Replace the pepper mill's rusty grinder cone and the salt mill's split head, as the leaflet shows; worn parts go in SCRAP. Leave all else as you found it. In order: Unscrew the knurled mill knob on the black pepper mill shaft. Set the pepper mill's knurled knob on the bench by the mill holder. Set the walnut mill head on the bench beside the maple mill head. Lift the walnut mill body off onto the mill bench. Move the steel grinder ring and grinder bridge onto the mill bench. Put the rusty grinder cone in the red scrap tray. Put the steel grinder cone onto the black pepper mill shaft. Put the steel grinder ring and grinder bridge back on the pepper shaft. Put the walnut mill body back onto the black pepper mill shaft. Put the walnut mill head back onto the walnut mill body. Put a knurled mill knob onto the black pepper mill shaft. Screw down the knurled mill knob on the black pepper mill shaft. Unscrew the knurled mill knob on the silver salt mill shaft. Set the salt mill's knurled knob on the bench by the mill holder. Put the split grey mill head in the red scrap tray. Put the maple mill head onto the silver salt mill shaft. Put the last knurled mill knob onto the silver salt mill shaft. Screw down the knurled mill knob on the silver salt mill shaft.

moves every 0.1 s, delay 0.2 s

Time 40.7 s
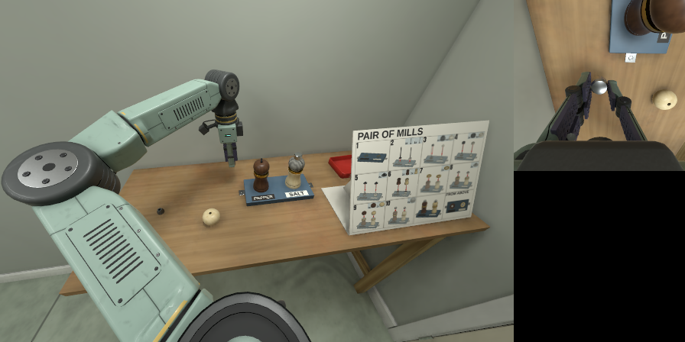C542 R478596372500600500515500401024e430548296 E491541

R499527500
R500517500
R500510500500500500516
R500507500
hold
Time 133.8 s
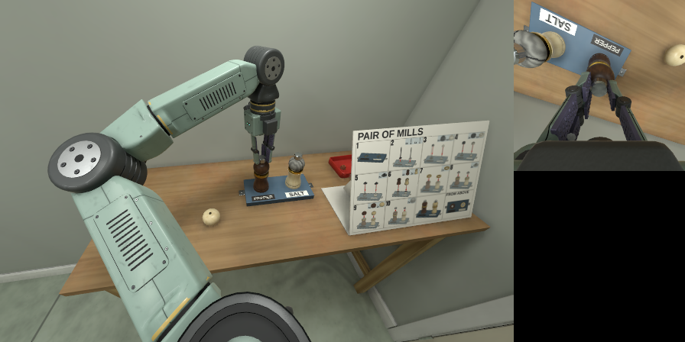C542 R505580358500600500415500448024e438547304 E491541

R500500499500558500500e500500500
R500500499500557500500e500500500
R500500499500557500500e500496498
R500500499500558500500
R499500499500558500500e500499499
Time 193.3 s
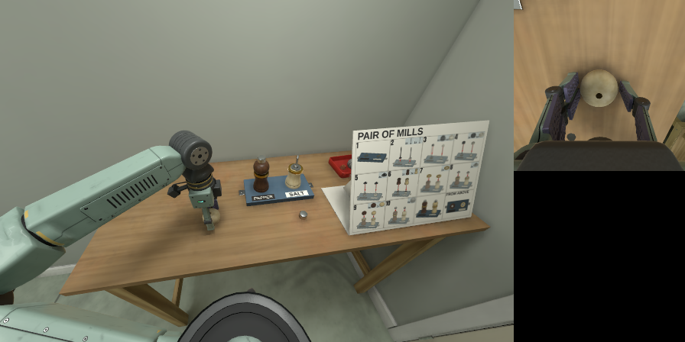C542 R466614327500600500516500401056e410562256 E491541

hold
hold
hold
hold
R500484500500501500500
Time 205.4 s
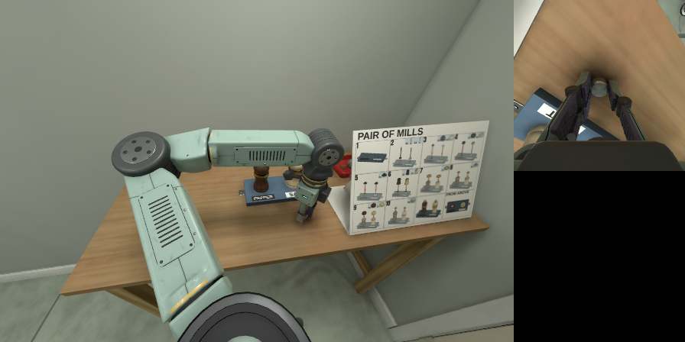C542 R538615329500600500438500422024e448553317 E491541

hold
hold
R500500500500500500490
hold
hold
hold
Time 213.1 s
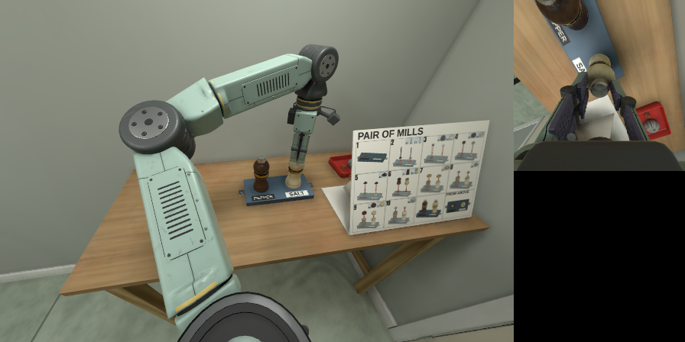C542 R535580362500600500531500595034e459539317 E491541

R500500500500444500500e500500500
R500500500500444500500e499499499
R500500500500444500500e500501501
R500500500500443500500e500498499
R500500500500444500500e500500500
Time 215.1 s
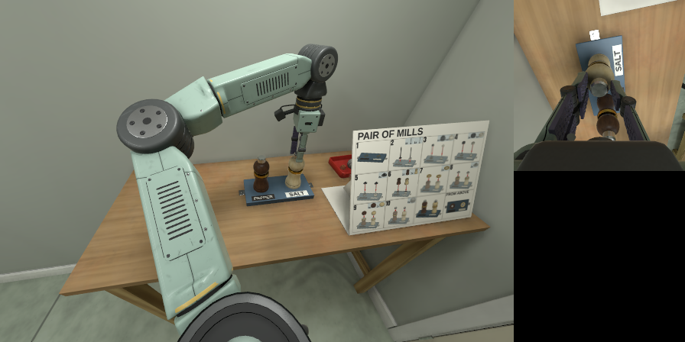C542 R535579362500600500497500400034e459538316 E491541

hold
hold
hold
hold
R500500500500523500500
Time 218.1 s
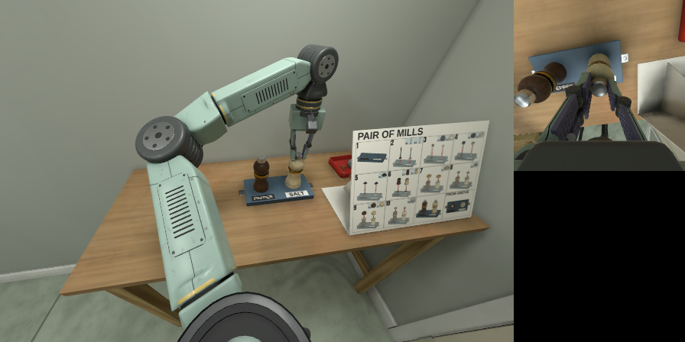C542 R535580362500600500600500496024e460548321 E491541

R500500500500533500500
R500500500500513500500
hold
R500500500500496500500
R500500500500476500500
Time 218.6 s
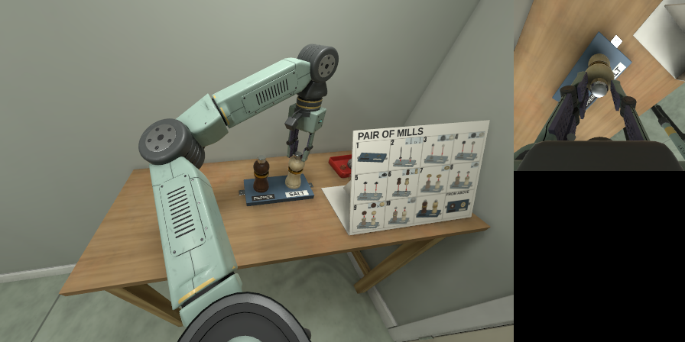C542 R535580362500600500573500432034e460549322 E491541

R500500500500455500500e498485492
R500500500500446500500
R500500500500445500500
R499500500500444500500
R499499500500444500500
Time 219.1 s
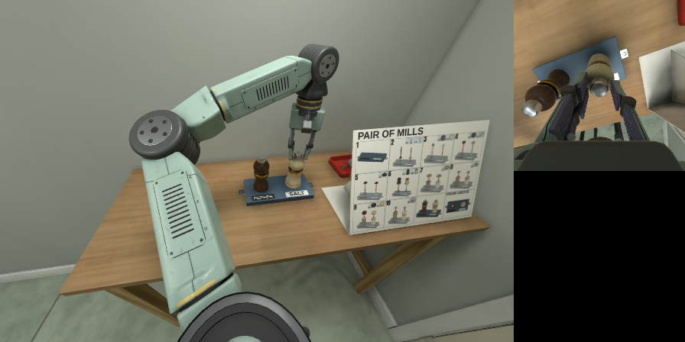C542 R535579362500600500598500479034e460544319 E491541

R500499500500443500500e500493496
R501500500500445499500e499499499
R500501501500444499500e499502501
R499500500500444500500e500503502
R500500500500444500500e500501501
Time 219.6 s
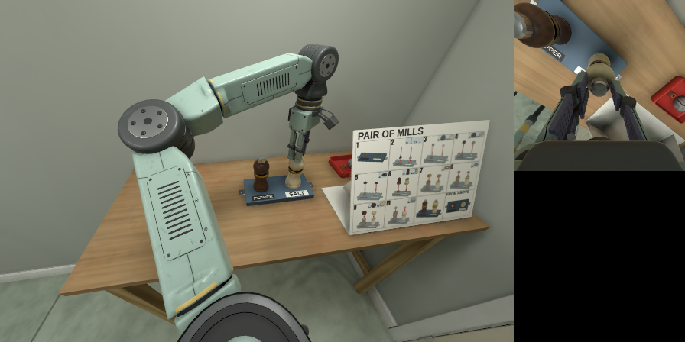C542 R535580362500600500559500581034e459539316 E491541

R500500500500444500500e500501501
R500500500500443500500e500499500
R500500500500443500500e501500501
R500500500500444500500e501499500
R500500500500445500500e500501500
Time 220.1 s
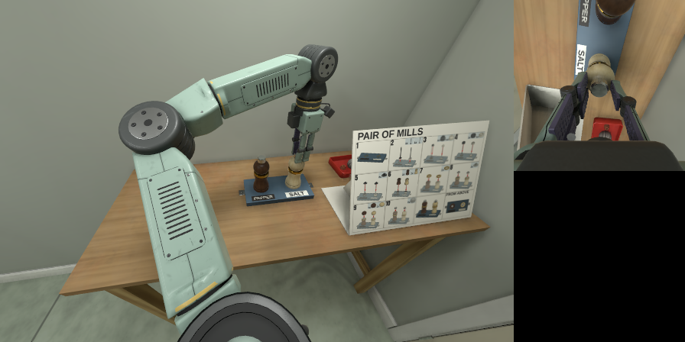C542 R535580362500600500459500591034e459539317 E491541

R500500500500443500500e500499499
R500500500499444500500e500500500
R500500500499443500500e500499500
R500500500500444500500e500500500
R500500500500443500500e500499499
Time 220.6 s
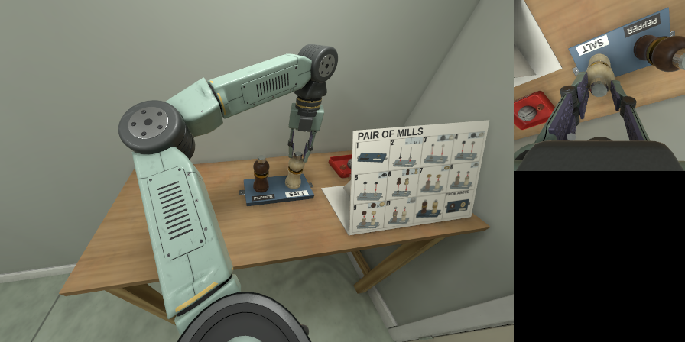C542 R535580362500600499401500512034e459539317 E491541

R500500500500443500500e500500500
R500500500500445501500e500499500
R500500500500444501500e500503502
R500500500500444500500e500499499
R500500500500447500500
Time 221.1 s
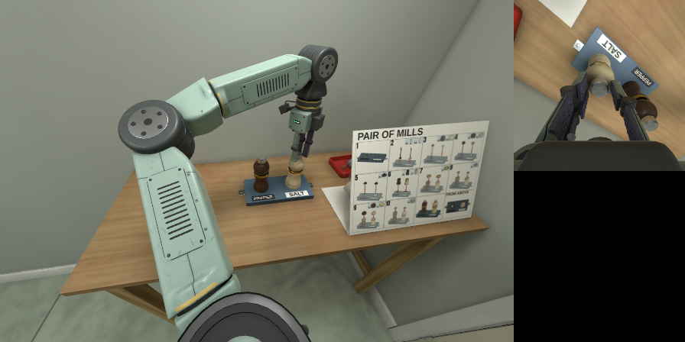C542 R535580362500600500440500420034e459539316 E491541

R500500500500467500500
hold
R500500500
R500500500500500500482
hold
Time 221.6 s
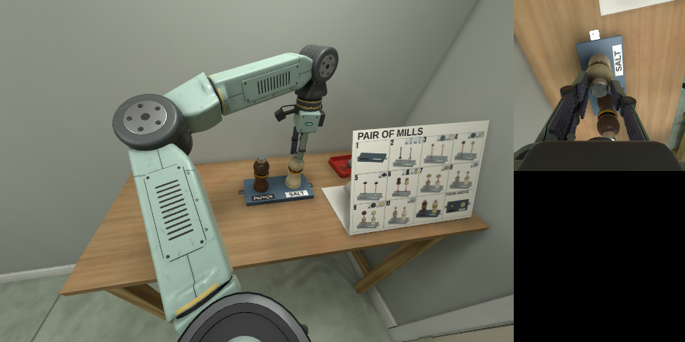C542 R535580362500600500497500400034e460536315 E491541

hold
hold
hold
hold
hold
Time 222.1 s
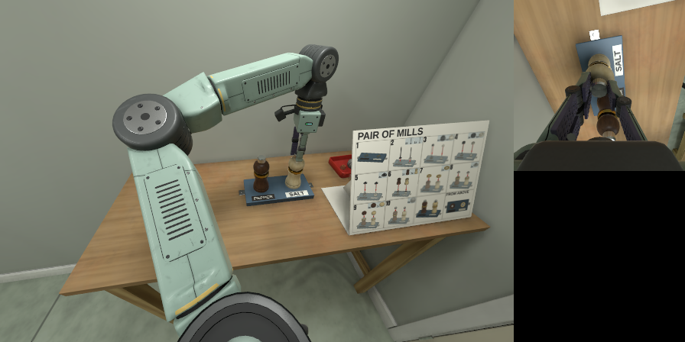C542 R535580362500600500497500400024e460536315 E491541

hold
R500500500500523500500
R500500500500546500500
R500500500500555500500e499521511
R500500500500556500500
R500500500500556500500
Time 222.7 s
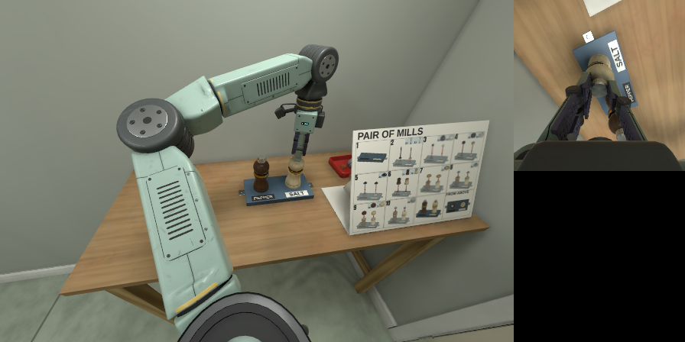C542 R535580362500600500464500407024e459539316 E491541

R500500500500557500500
R500500500500556500490e501509505
R500500500500556500500e500503502
R500500500500557500500e501503502
R500500500500556500500e500499499
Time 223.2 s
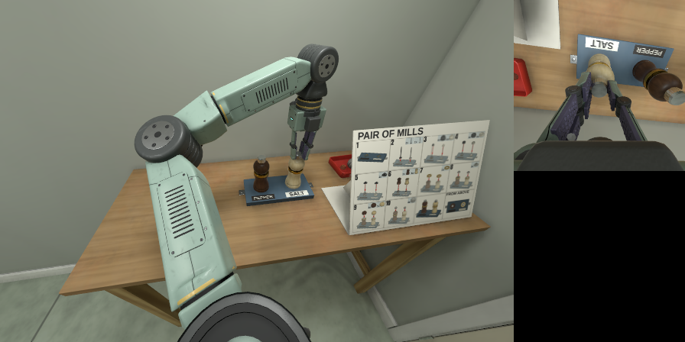C542 R535580362500600500401500483024e460547321 E491541

R500500500500557500500
R500500500500556500500e500498499
R500500500500557500500
R500500500500555500500e500499500
R500500500500556500500e501498500
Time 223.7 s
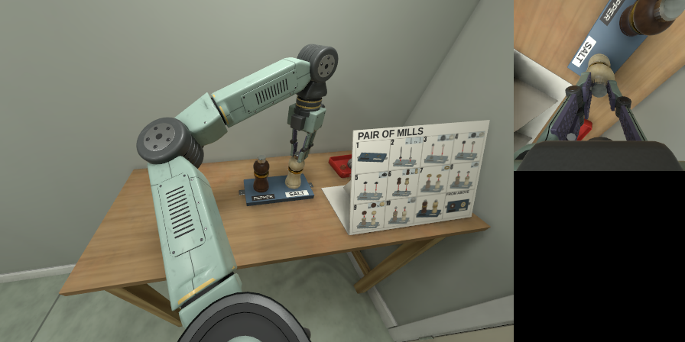C542 R535580362500600500437500578024e460548321 E491541

R500500500500557500500e499501500
R500500500500557500500e500499500
R500500500500556500500
R500500499500556500500e500498499
R500500499500557500500
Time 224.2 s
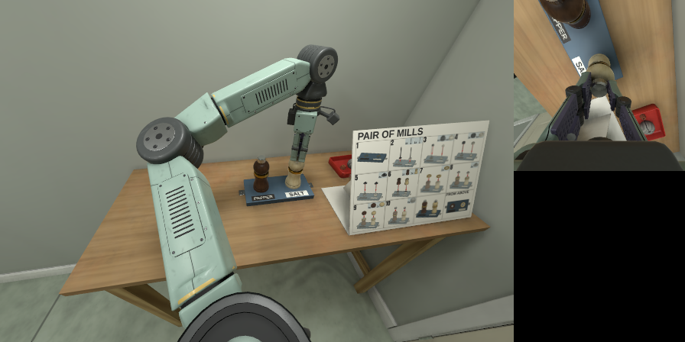C542 R535580362500600500525500597024e460548321 E491541

R500500499500556500500e500499499
R500500500500556500500e500498499
R500500499500556500500e499501500
R500500500500557500500e500499500
R500500500500557500500
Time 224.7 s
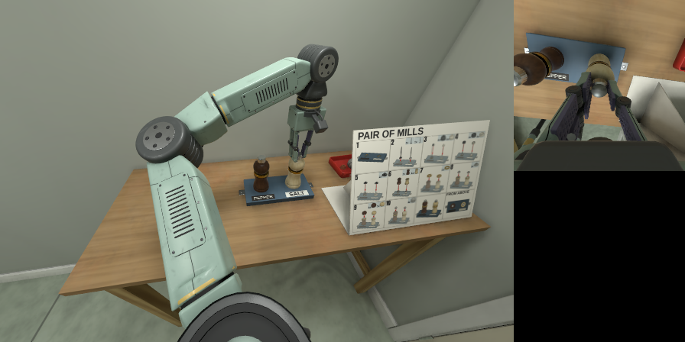C542 R535580362500600500596500528024e460548321 E491541

R500500499500553500510
R500500500500532500500
R500500500500513500500
hold
R500500500500496500500
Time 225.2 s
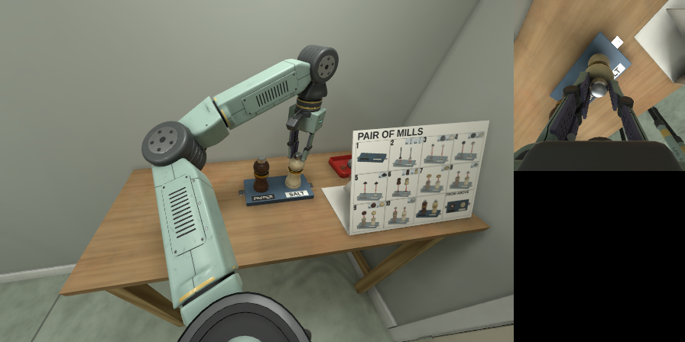C542 R535580362500600500575500433032e460551323 E491541

R500500500500476500500
R499500500500456500500e498485493
R499500500500446500500
R500500500500443500500
R500500500500443500500
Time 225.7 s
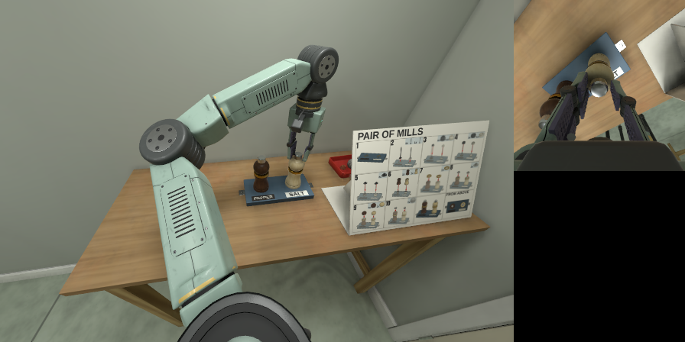C542 R535580362500600500591500459034e460548321 E491541

R500499500500443500500
R500499500500444500500
R500500501500444500500e500494496
R500500500500443500500e499499498
R500500500500444500500e498502500
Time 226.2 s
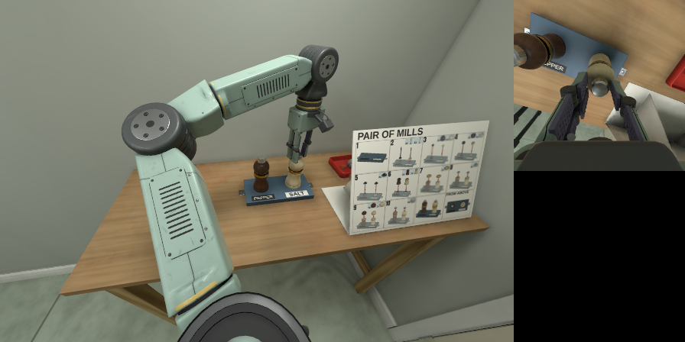C542 R535580362500600500581501558034e460539317 E491541

R500500500500443500500e499498499
R500500500500444500500e499500500
R500500500500443500500e500499499
R500500500500444500500e500501500
R500500500500443500500e500504502
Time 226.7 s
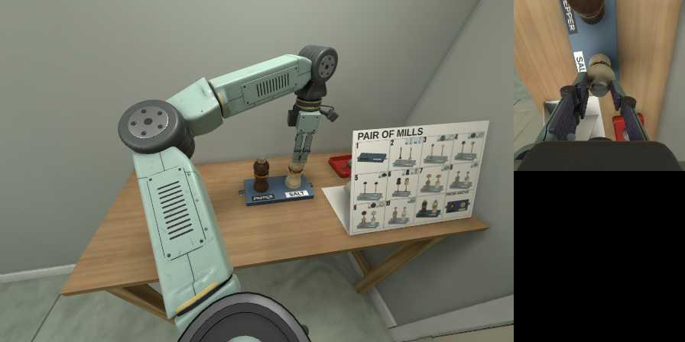C542 R535580362500600500501500600034e459539316 E491541

R500500500500443500500e499502501
R500500500500444501500e500501501
R500500500500444501500e501499500
R500500500500444500500e500500500
R500500500500444500500e500499499
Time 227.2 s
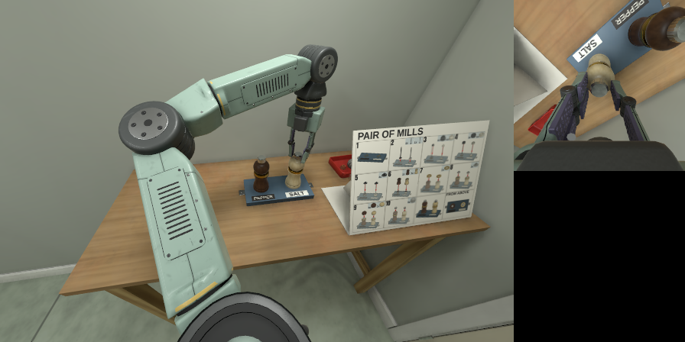C542 R535580362500600500409500541034e459540317 E491541

R500500500500444500500e500500500
R500500500500443500500e500499500
R500500500500443500500e500500500
R500500500500444500500e500499499
R500500500500445500500e501496498
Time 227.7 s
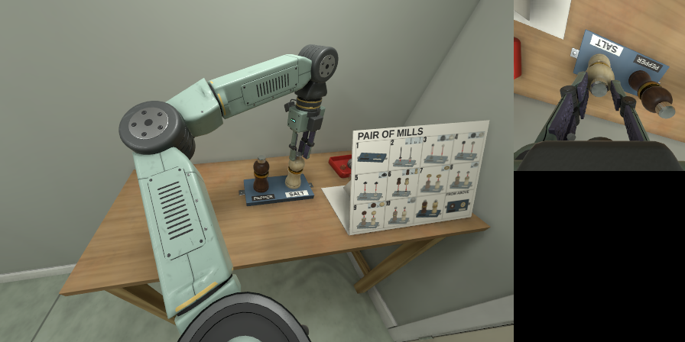C542 R535580362500600500419500442034e459539317 E491541

R500500500500447500500e500499500
R500500500500466500500
hold
hold
R500500500500500500482
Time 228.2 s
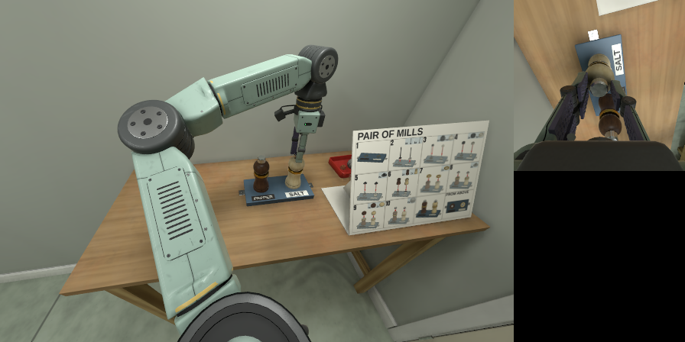C542 R535580362500600500495500400034e459539316 E491541

hold
hold
hold
hold
hold
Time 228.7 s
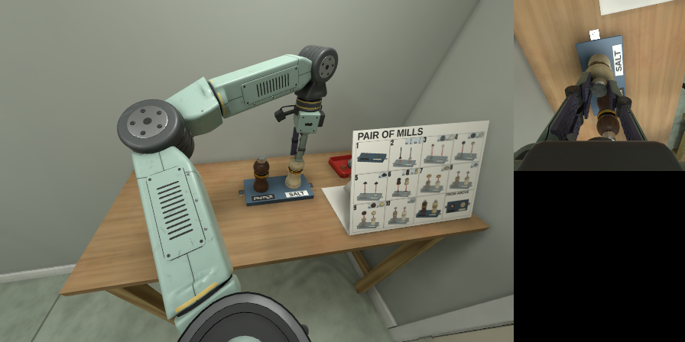C542 R535580362500600500497500400025e459539316 E491541

hold
hold
R500500500500523500500
R500500500500547500500
R500500500500555500500e501520511
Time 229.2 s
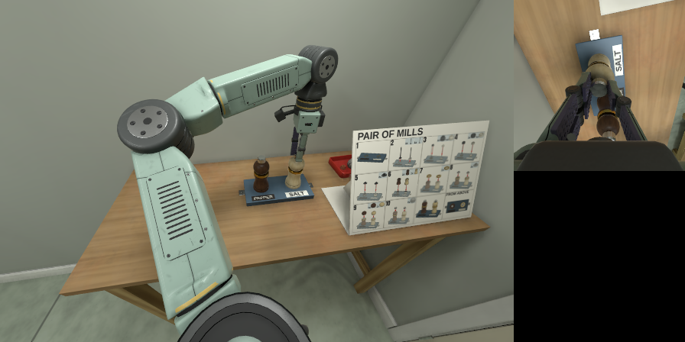C542 R535580362500600500497500400024e459539316 E491541

R500500500500556500500
R500500500500557500500
R500500500500556500500e501508504
R500500500500556500500e500503501
R500500500500556500500e500502501
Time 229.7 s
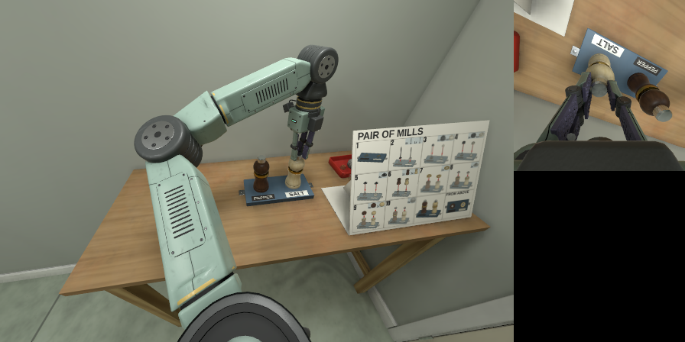C542 R535580362500600500411500454024e459547321 E491541

R500500500500556500500e500499500
R500500499500556500500
R500500499500555500500e500498499
R500500500499557500500
R500500500499557500500e501499500
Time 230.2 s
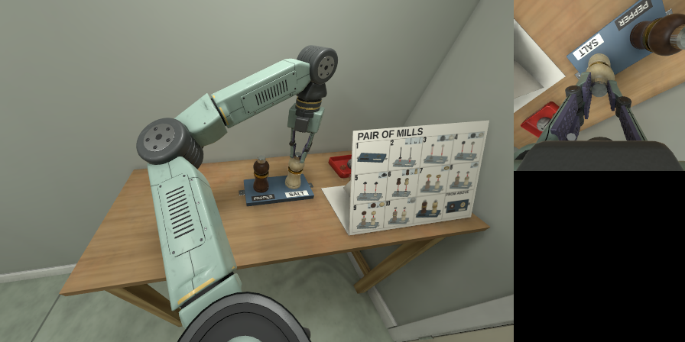C542 R535580362500600500415500553024e459549321 E491541

R500500499500557500500e500498499
R500500499500556500500e500500500
R500500500500556500500e500499500
R500500500500556500500e500499500
R500500500500556500500e499497498
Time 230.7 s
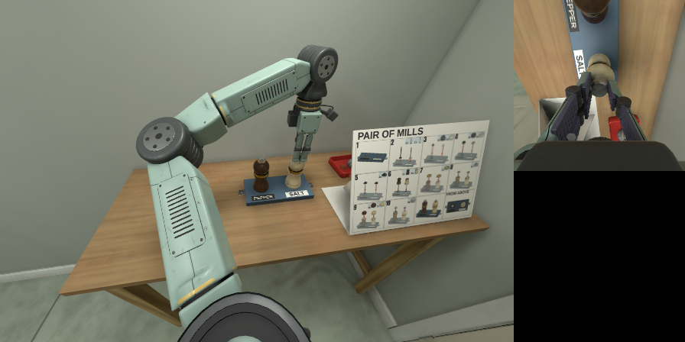C542 R535580362500600500504500600024e460548321 E491541

R500500500500557500500
R500500500500556500500e500498499
R500500500500556500500
R500500500500556500500e499499499
R500500500500557500500e500498499
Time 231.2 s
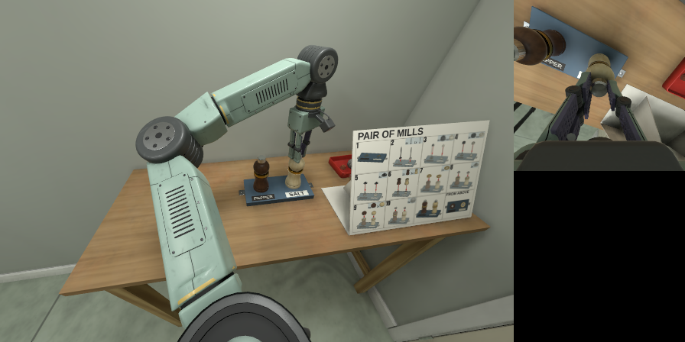C542 R535580362500600500588500547024e460548321 E491541

R500500500500556500500
R500500500500556500500e500501500
R500500500500553500510
R500500500500533500500e499501500
R500500500500512500500
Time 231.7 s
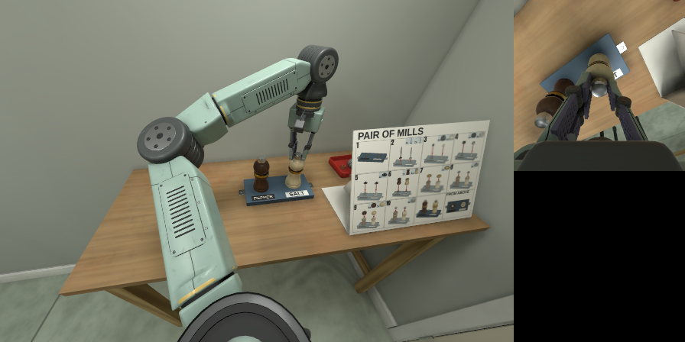C542 R535580362500600500585500448024e460548321 E491541

hold
R500500500500496500500
R500500500500477500500
R500500500500456500500
R500499500500446500500
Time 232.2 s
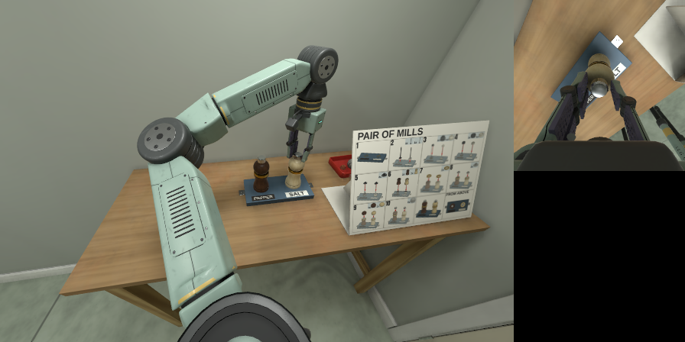C542 R535580362500600500577500437034e460549321 E491541

R500499500500444500500
R500500500500444500500
R500500500500444500500e499489493
R499500500500443500500e499494496
R500500500500443500500e499499499
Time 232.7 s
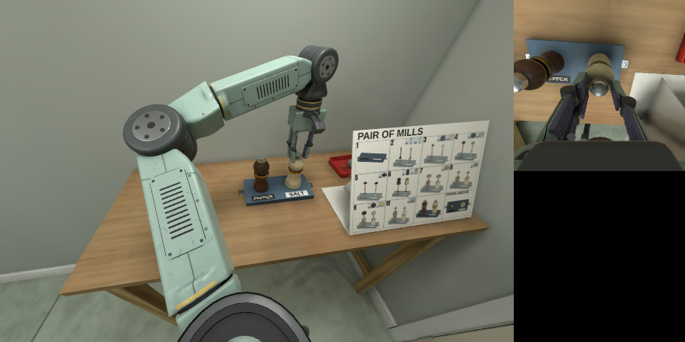C542 R535580362500600500595500530034e459541318 E491541

R500500500500443500500e500498499
R500500500500444500500e500501500
R500500500500445500500e500500500
R500500500500443500500e500501501
R500500500500443500500e500499500
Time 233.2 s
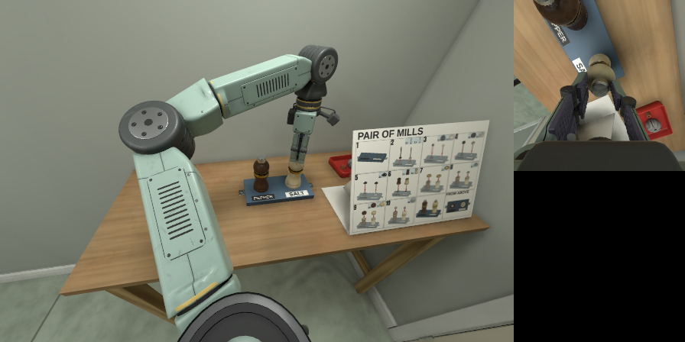C542 R535580362500600500522500598034e459539317 E491541

R500500500500444500500e500501500
R500500500500444500500e500499499
R500500500500444500500e500500500
R500500500500444500500e500499500
R500500500500443500500e501500501
